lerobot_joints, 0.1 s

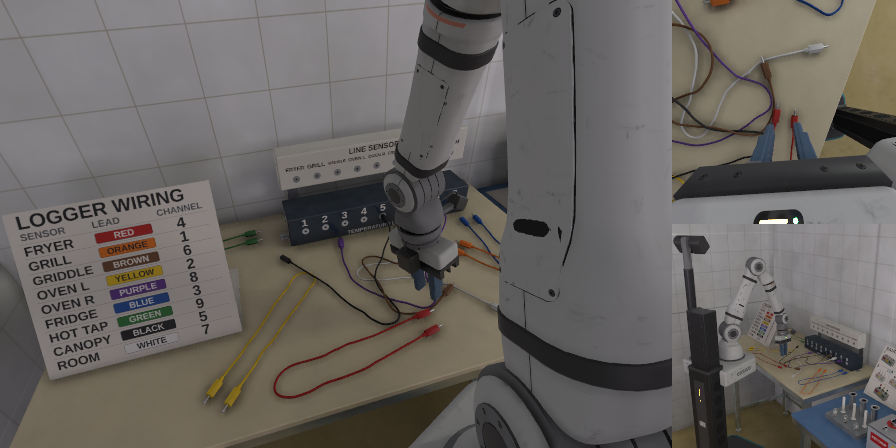R joints 29 20 139 -26 25 87, 329 -196 92, -12 -15 -98, -99 4 12, 27. Torso joints 561. Base. Camera 70 199 568, 65 -49 -58, -63 -78 -5
{"j1.pos": 28.9, "j2.pos": 20.0, "j3.pos": 139.4, "j4.pos": -26.4, "j5.pos": 25.0, "j6.pos": 87.1, "grip.pos": 24, "t1.pos": 561.0, "forward.pos": 0.0, "left.pos": 0.0, "turn_left.pos": 0.0}

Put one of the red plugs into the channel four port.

{"j1.pos": 29.1, "j2.pos": 22.7, "j3.pos": 142.5, "j4.pos": -27.7, "j5.pos": 22.2, "j6.pos": 96.7, "grip.pos": 24, "t1.pos": 561.1, "forward.pos": -0.1, "left.pos": 0.0, "turn_left.pos": 0.0}
